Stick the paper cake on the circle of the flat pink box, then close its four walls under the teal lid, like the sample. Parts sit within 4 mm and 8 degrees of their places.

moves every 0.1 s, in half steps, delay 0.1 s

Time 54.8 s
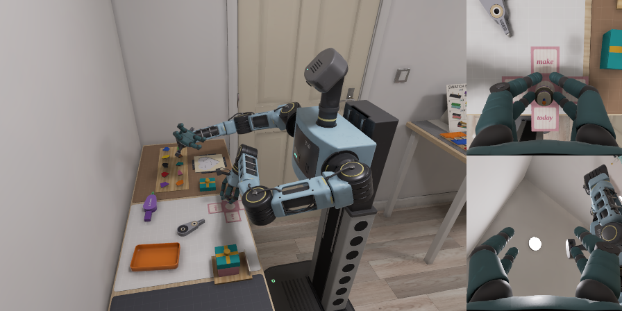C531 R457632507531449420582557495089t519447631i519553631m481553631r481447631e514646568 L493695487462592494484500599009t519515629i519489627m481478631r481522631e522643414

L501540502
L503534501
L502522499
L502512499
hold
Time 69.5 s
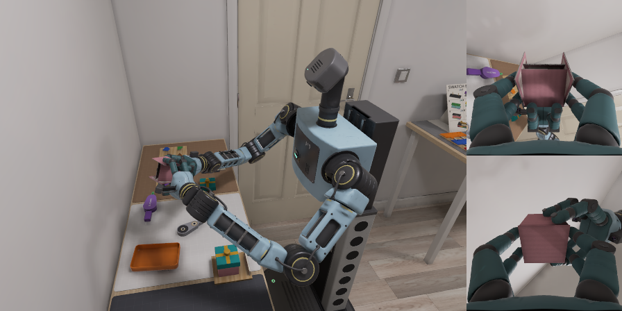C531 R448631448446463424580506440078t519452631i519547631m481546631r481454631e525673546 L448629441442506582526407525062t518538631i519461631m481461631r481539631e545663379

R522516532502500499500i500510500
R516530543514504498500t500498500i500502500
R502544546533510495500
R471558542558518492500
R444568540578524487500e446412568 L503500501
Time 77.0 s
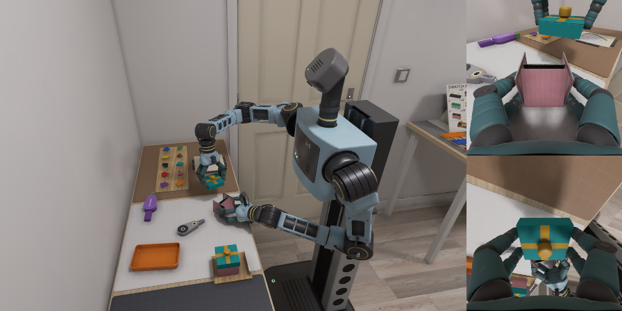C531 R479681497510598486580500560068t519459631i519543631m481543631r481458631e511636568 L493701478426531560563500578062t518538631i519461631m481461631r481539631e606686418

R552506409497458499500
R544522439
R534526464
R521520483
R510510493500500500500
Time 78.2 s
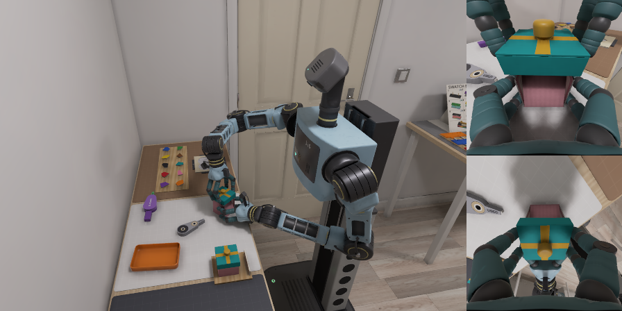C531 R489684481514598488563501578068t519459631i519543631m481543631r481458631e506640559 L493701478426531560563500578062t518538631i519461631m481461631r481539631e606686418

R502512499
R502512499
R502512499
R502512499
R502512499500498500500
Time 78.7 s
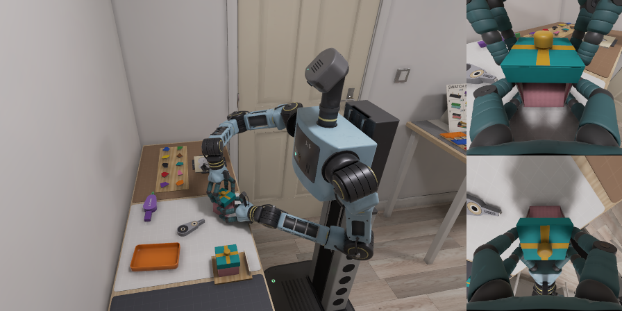C531 R489687481515598488562500578068t519459631i519543631m481543631r481458631e506641559 L493701478426531560563500578062t518538631i519461631m481461631r481539631e606686418

R502510499
hold
R502502499
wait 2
L504498498t500496500i500507500m500507500r500493500
Lt500501500i500501500m500499500r500499500
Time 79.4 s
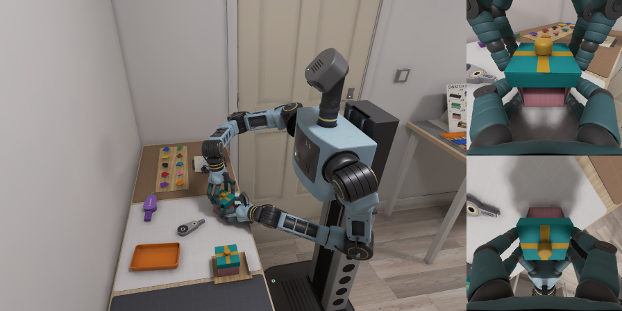C531 R489689481515598488561500579068t519459631i519543631m481543631r481458631e507641559 L493701478426531560563500578062t518539631i519460631m481460631r481539631e606686418

Lt500502500i500498500m500498500r500502500
L504498498t500504500i500496500m500496500r500504500
Lt500510500i500490500m500490500r500510500
L504498498t500513500i500487500m500488500r500513500
L510492493t500509500i500491500m500491500r500510500
R502500499 L519484484r500505500
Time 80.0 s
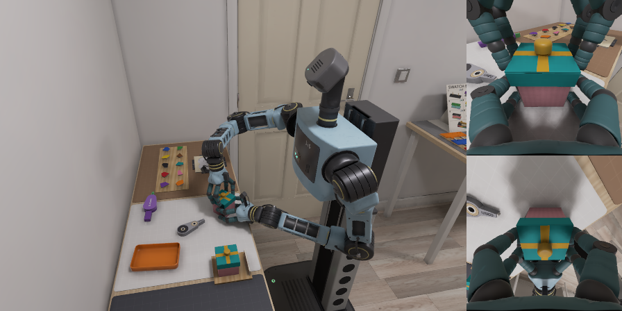C531 R489689481515598488561500579068t519459631i519543631m481543631r481458631e507641559 L494700478426530560563500578086t518551631i519449631m481449631r481550631e606686417

R502502499 L534472473
R502506499502500499500 L545464465
R502510499 L551458463
R502514499 L549458463
R502516499 L539468470
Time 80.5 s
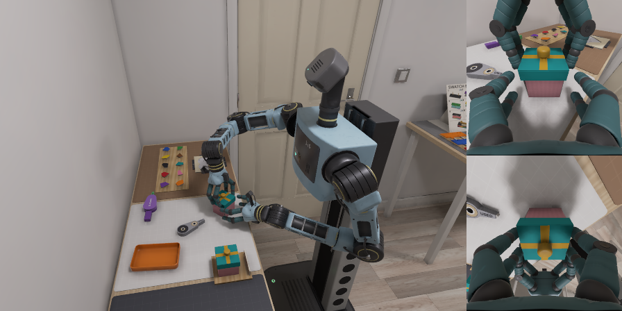C531 R489690481515598489562500579068t519459631i519543631m481543631r481458631e507642559 L501694472426531560563500578090t518553631i519447631m481447631r481553631e615683412

R502512499500502500500 L526480481
R500508500 L514490491e512494497
Le504498503
R501502502
hold
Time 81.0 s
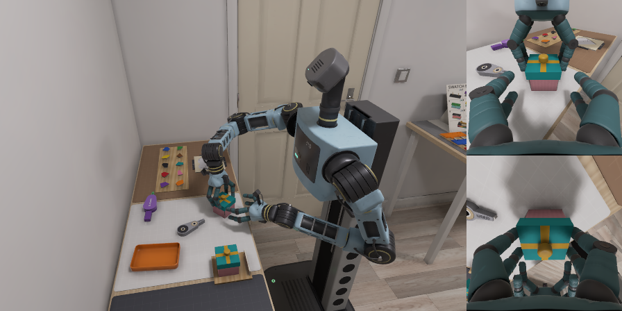C531 R489692481515598488562500578068t519459631i519543631m481543631r481458631e507643559 L505691468426530560563500578090t518553631i519447631m481447631r481553631e618681411

R501502502500500500500
Re498494501
hold
hold
R502502499
hold
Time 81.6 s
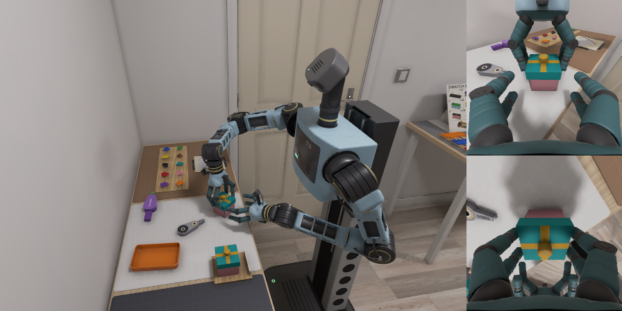C531 R489692481515598488562500578069t519459631i519544631m481543631r481458631e506642559 L505691468426530560563500578090t518553631i519447631m481447631r481553631e618681411

hold
Rt500504500i500493500m500494500r500505500
R503500501t500501500i500499500m500499500r500501500
Rt500498500i500502500m500502500r500498500
R501498502t500496500i500504500m500504500r500496500
R499484503t500489500i500510500m500510500r500490500 L503500501
R497466504t500484500i500514500m500514500r500485500
R500440509t500489500i500510500m500510500r500489500
R507424514
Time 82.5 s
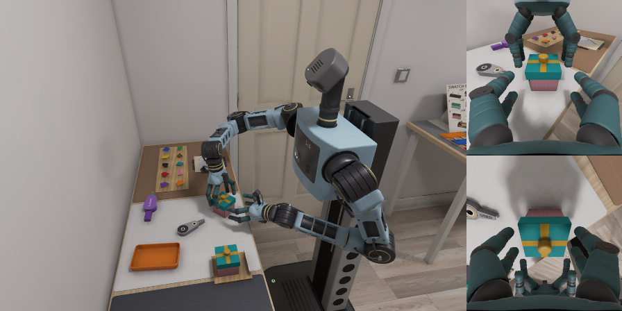C531 R488687482515598488562500578098t519443631i519557631m481557632r481444632e506640559 L505691469426530560563500578090t518553631i519447631m481447631r481553631e618681411

R526416523
R542418529
R549432530
R542448524
R527470516
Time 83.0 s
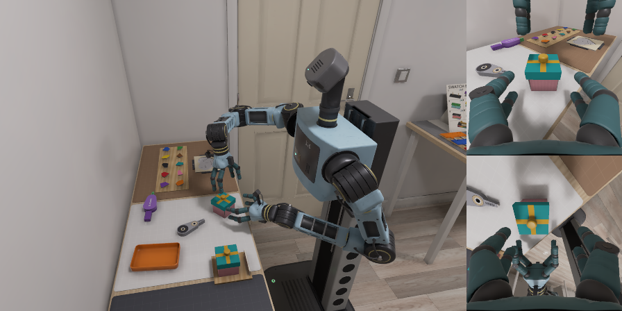C531 R495672487515598488562500578100t519442631i519558631m481558632r481443632e508635565 L505691469426530560563500578090t518553631i519447631m481447631r481553631e618681411

R514486507
hold
hold
L502498499
hold
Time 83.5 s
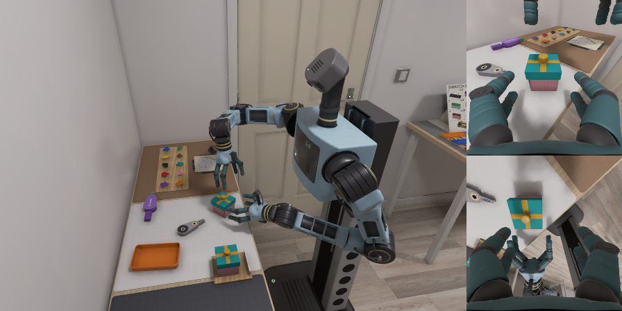C531 R497670488515598488562500578100t519442631i519558631m481558632r481443632e508634566 L505691469426530560563500578090t518553631i519447631m481447631r481553631e618681411

hold
hold
hold
hold
hold
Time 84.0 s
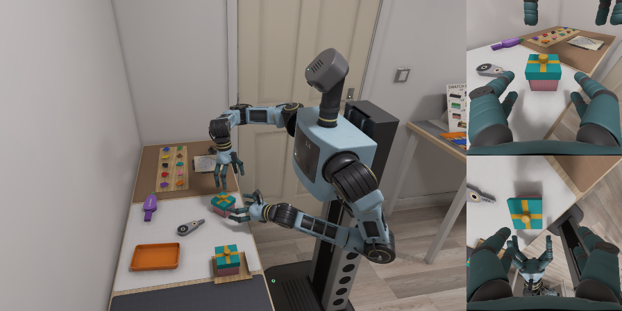C531 R497670488515598488562499578100t519442631i519558631m481558632r481443632e508634566 L505691469426530560563500578090t518553631i519447631m481447631r481553631e618681411

done
